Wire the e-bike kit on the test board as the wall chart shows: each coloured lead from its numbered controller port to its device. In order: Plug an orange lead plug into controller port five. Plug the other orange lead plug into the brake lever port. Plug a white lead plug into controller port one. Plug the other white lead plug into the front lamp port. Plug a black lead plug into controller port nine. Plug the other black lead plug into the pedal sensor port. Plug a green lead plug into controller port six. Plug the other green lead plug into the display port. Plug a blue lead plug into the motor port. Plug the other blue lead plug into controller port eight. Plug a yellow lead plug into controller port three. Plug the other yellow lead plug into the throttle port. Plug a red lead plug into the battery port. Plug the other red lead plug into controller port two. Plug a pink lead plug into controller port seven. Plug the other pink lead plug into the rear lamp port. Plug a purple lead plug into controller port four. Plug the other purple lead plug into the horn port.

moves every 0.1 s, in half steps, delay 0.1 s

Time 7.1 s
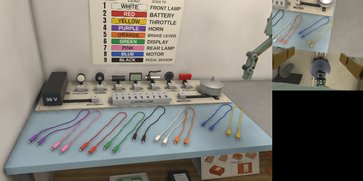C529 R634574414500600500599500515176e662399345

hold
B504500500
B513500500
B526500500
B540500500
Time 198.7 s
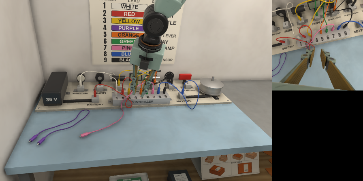C529 R511609441490596524596516479027e580433382

R450504462472514513500
R448504461471514515500
R445502457469516517500
R442502454467518518500
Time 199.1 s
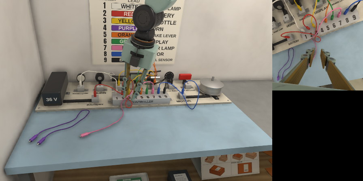C529 R502609434485598511593518467027e579435383

R440502454465518518500
R440504454463516519500
R441504456464516521500
R442504454464516523500
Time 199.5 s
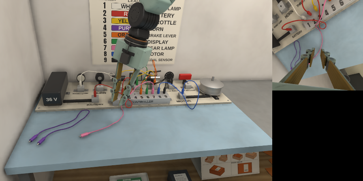C529 R489610423473596490584518449027e577440388

R442504454464516523500
R443506456464516523500
R443504456466518522500
R445506455466518522500
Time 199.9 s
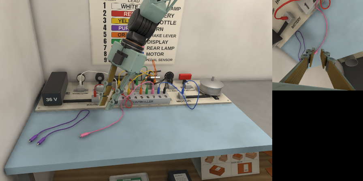C529 R477610414459588474575515436027e575447392

R446510455467518524500
R447514457467520524500
R454520461467520524500
R459528466468522522500
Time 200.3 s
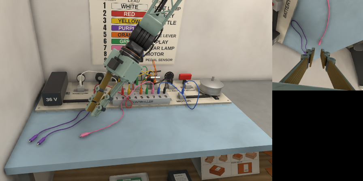C529 R467613405444574463564510423027e571455396

R474540477470522521500
R487546487472522519500
R498544499477518516500
R500534502486512511500
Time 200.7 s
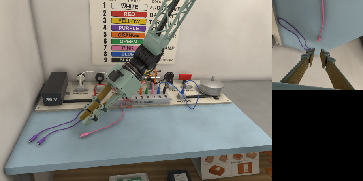C529 R463620401433562460552502415027e568464399

R502518500494506508500
hold
R500502500
hold
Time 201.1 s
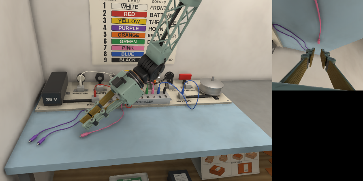C529 R463624401428557460549500413027e567470403

hold
R500506500
R500516500500496500500
R498532500500494500500
R499542502500492500500
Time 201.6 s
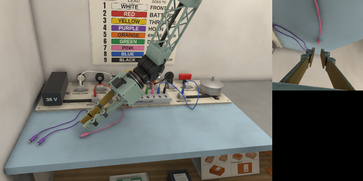C529 R463626401429557459550500414027e566473404

R500542500500494500500
R500532502500494500500
R502524500
R500514502
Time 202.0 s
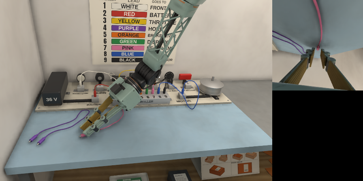C529 R463634402431557455555500416027e565481406

R500508500
hold
hold
R500502500500500500490
R500502500500500500490
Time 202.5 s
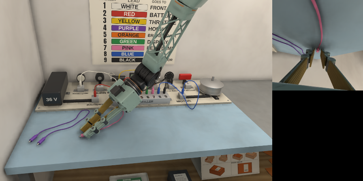C529 R463635402431557455555500416027e565482407

R500502500500500500490
R500502500500500500481
hold
hold
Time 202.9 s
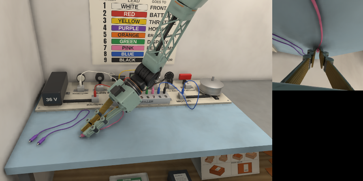C529 R463635402431557455555500416012e565482407

hold
hold
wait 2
R500488500502500500500
R500472500504496499500
